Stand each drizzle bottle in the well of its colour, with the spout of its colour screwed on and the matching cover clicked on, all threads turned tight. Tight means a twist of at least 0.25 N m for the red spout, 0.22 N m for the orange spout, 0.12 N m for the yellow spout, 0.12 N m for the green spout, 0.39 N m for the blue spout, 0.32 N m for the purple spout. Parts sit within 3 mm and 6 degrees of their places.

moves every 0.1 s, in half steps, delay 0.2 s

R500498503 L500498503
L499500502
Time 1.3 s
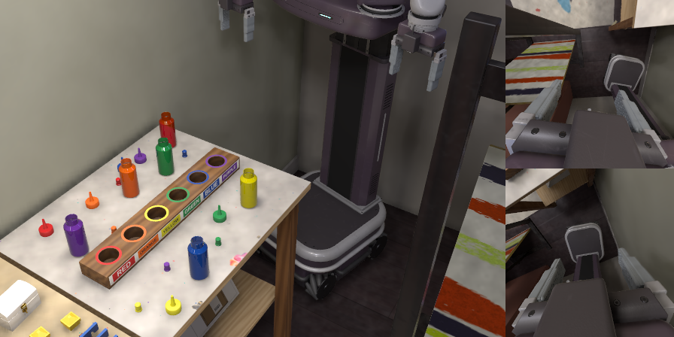C538 R494687644500600500432500574094e510569673 L597671547499600500433500574094e595567600

L491506498497500500500
L479516488493502499500
L466528479487504500500
L448540472483506501500
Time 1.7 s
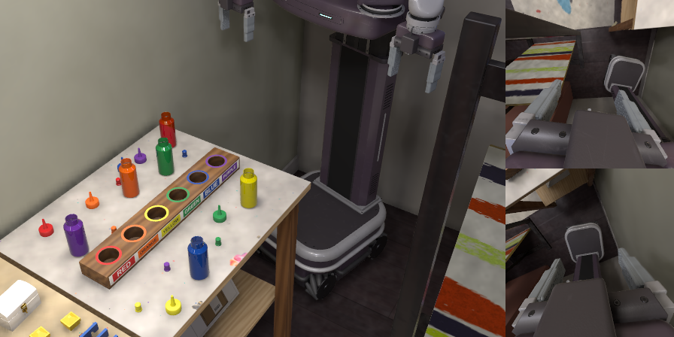C538 R494686644500600500432500574094e510569673 L595673545500600498433502574094e594568598

L432548469479506503500
L417556468475508505500
L400560473469510508500e455530467
Re500498497 L383562480467510514500e443532465
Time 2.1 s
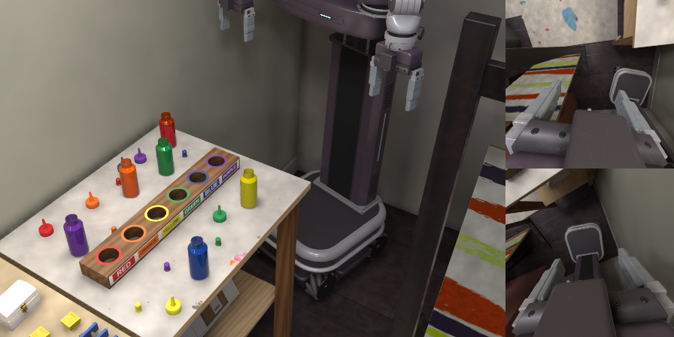C538 R494686644500600500432500574094e510569673 L583682539499599486436510576094e590571594

L373560492467512517500e435540471
L362558508466514521500e426548479
Re502500501 L349552529467514527500e412552486
L347544551469516534500e409556496
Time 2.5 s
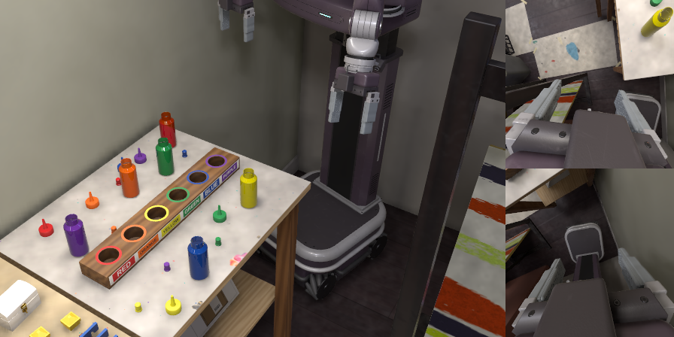C538 R494687644500600500432500574094e510568673 L558696534488592464441522577094e578579587

L357534570472518539500e410560507
Re502500501 L367524589475520542500e407562513
L383512600479522543500e414562524
L399504613485522545500e421564535
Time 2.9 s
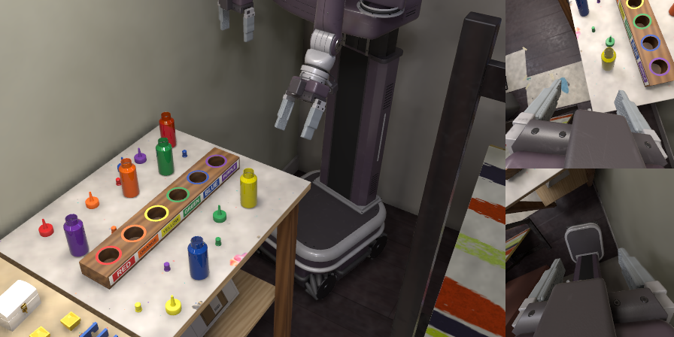C538 R494686644500600500432500574094e511569674 L526706546462576447443526578094e558591586

L416496620491524545500e425564542
L435486620495524543500e433562545
L453482615498522540500e444558544
R502500501 L468480609500522537500e453556546
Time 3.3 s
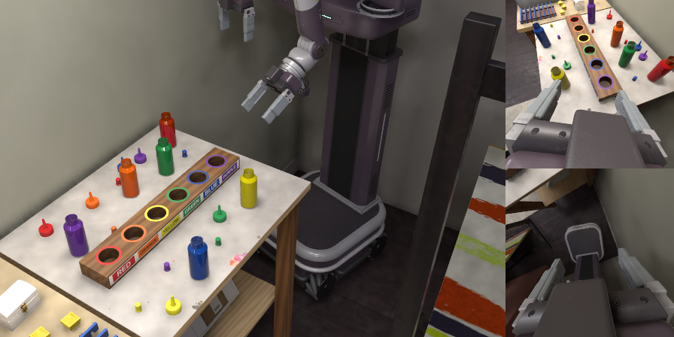C538 R494686644500600500432500574094e511569674 L504706573430552450451516585094e536607596

L481478597501520533500e462550544
L490476583502516528500e469544539
L496478567503514524500e478536532
L498484548503512518500e488528521
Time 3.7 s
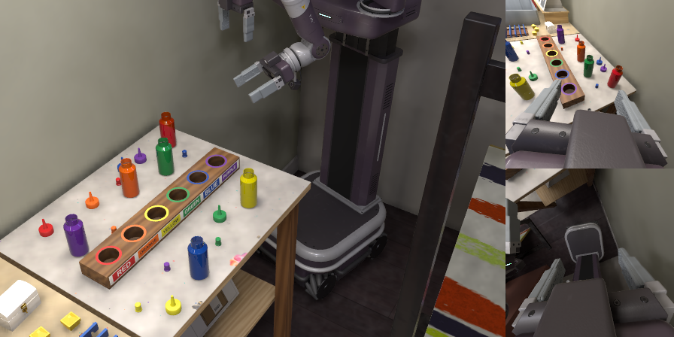C538 R494687644500600500432500574094e511569674 L499702592415535460459506591094e529615605

L501490530501508511500e492518512
L501494514e496508505
Le500504500
L502498501
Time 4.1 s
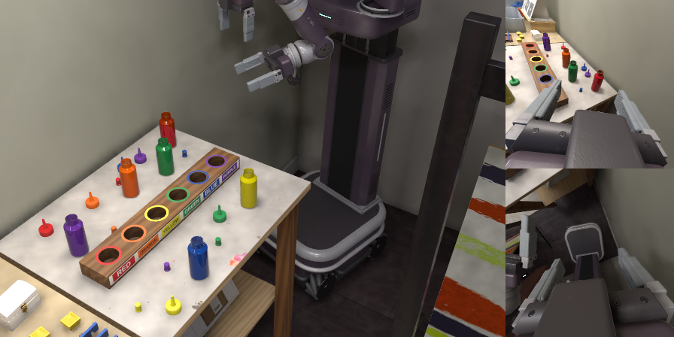C538 R494687644500600500432500574094e511569674 L498699601410526466465501594094e525621611

hold
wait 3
L503496503
hold
hold
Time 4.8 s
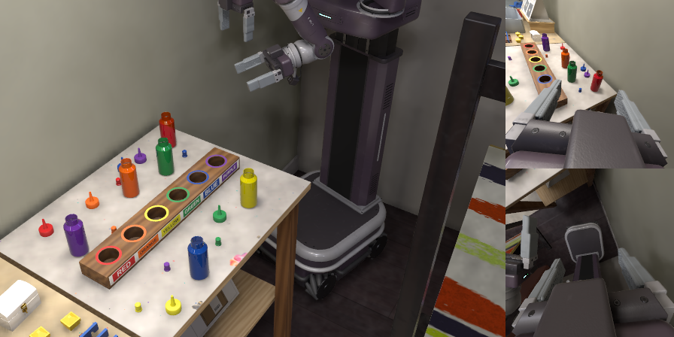C538 R494687644500600500432500574094e511569674 L498699601409526467466500594094e525621611

hold
B501500503
B502500512
B504501524
